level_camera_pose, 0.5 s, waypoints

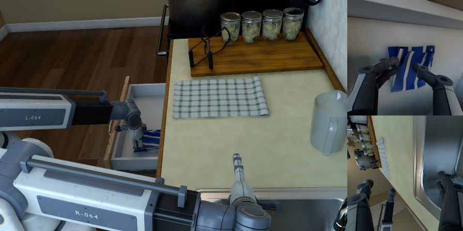R 111 710 606, 3 53 85, -3 85 -53, 126, tips 0 -76 145, 12 73 147, -12 74 146. L -209 1021 1152, 2 93 37, 5 -37 93, 26, tips 0 22 146, 12 -21 147, -12 -21 147. Camera 1693, -4 61 79, 100 7 0
R528677401503553585497585447126t500500500i500500500m500500500 L448755538502593537505463593026t500500500i500500500m500500500

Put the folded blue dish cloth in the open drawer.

R528678402t500501501i500500501 L447762538508593536517463591022t500497500i500503500m500503500
